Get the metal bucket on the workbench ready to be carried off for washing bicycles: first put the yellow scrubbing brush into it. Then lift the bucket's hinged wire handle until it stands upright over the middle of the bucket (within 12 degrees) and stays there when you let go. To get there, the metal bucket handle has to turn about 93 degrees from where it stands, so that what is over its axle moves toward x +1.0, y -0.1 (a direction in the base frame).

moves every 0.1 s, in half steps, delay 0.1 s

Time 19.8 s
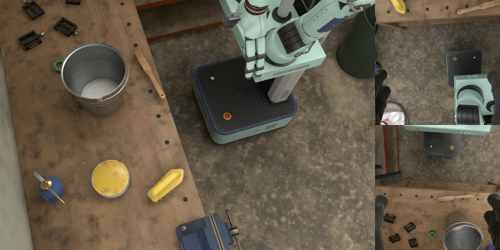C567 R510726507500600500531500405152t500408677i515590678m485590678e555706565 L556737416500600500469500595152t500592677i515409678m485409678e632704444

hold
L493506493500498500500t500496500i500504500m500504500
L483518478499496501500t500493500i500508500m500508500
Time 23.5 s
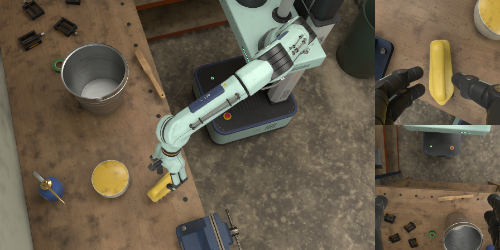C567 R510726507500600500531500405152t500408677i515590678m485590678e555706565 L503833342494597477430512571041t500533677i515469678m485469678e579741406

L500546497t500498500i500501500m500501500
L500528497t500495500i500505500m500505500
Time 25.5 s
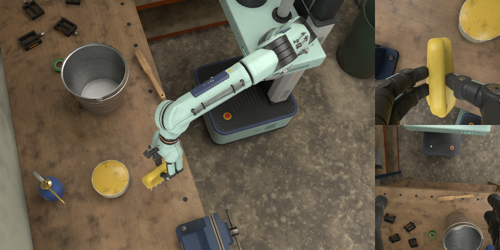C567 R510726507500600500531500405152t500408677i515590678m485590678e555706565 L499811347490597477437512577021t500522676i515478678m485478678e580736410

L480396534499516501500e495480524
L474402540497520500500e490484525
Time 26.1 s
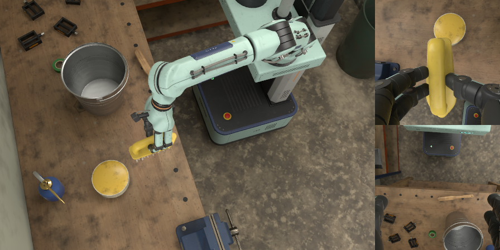C567 R510726507500600500531500405152t500408677i515590678m485590678e555706565 L490782362484596478456513589021t500522676i515478678m485478678e579729418

L444472587499534501500
L443486589499534501500
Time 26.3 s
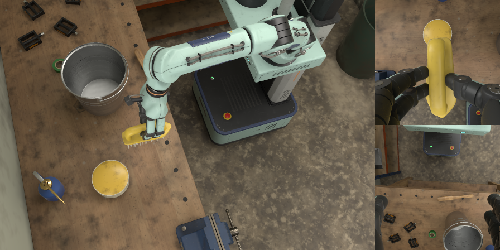C567 R510726507500600500531500405152t500408677i515590678m485590678e555706565 L484778370481596480467513593021t500522676i515478678m485478678e577728421

L443494592499534501500
L442496594499534501500
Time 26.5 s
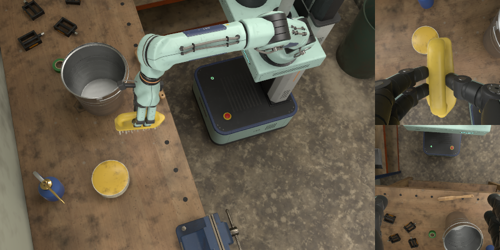C567 R510726507500600500531500405152t500408677i515590678m485590678e555706565 L478777380478596481478514597021t500522676i515478678m485478678e575727424

L442498594499534501500
L442498591498534504500
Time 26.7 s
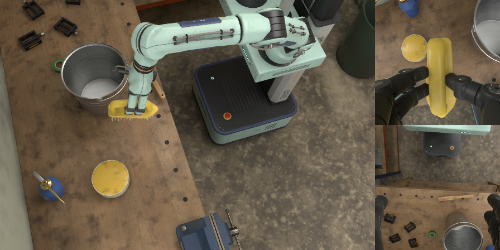C567 R510726507500600500531500405152t500408677i515590678m485590678e555706565 L472777390476596484491515599021t500522676i515478678m485478678e573727427

L442498591498534504500e474508516
L442496591497534503500
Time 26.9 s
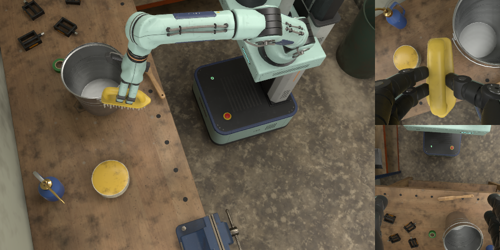C567 R510726507500600500531500405152t500408677i515590678m485590678e555706565 L464776402472595487506516599021t500522676i515478678m485478678e569728430

L442498591499534501500
L443498592499534501500
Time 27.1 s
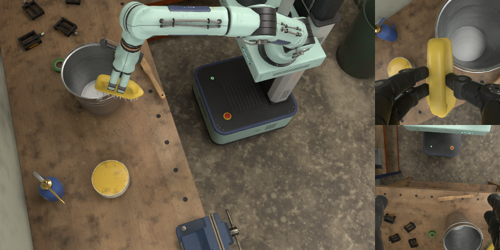C567 R510726507500600500531500405152t500408677i515590678m485590678e555706565 L458776412470595490518516597021t500522676i515478678m485478678e565729433

L442498591498534504500
L443498589498534504500
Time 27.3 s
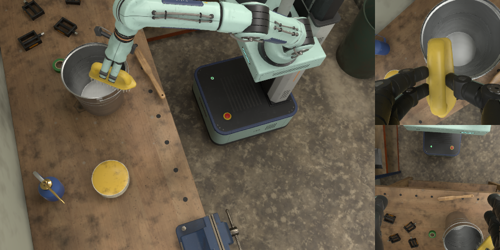C567 R510726507500600500531500405152t500408677i515590678m485590678e555706565 L452776422468595493530517594021t500522676i515478678m485478678e560731436

L448498583499532501500
L457498566499524501500
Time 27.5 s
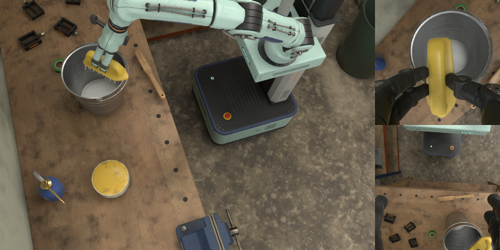C567 R510726507500600500531500405152t500408677i515590678m485590678e555706565 L448776429467594495538518591021t500522676i515478678m485479678e558732438

L470498547500516503500
L485498525500510503500
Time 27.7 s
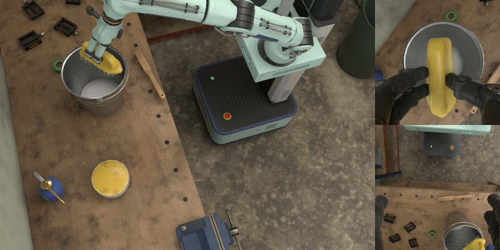C567 R510726507500600500531500405152t500408677i515590678m485590678e555706565 L444776435467594497545518587021t500522676i515478678m485478678e553735443

L495498510
hold
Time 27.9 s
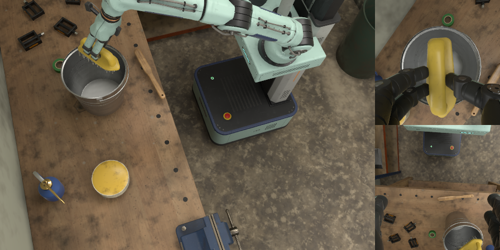C567 R510726507500600500531500405152t500408677i515590678m485590678e555706565 L443776437466594498548519586021t500522676i515478678m485478678e551736444

hold
hold
L494514497
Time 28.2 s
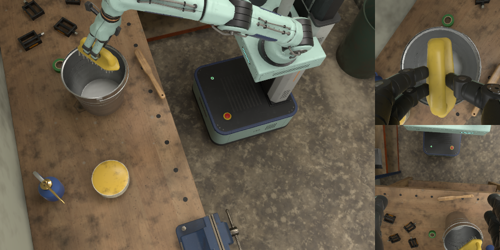C567 R510726507500600500531500405152t500408677i515590678m485590678e555706565 L442776437466594498548519586021t500522676i515478678m485478678e551736444

L486532497500500497500
L479552495
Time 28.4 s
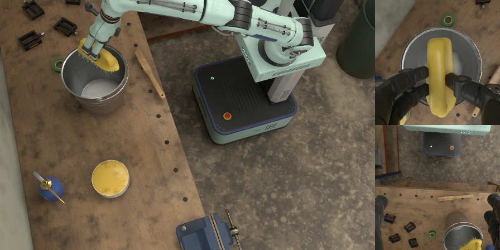C567 R510726507500600500531500405152t500408677i515590678m485590678e555706565 L442778437466594498548519586021t500522676i515478678m485478678e551737444

L473566495499500496500
L475582493500500494500
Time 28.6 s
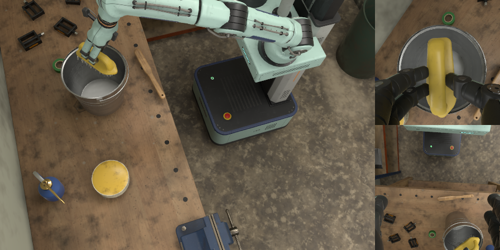C567 R510726507500600500531500405152t500408677i515590678m485590678e555706565 L439784436467595498548518586021t500522676i515478678m485478678e548740444

L476592495500500494500
L482598495502500493500e477542483
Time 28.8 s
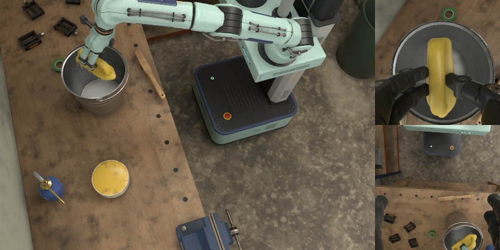C567 R510726507500600500531500405152t500408677i515590678m485590678e555706565 L436796436470596499549516586021t500522676i515478678m485478678e544746444

L487600498502500493500e481542482
L490600498502500493500e481542485
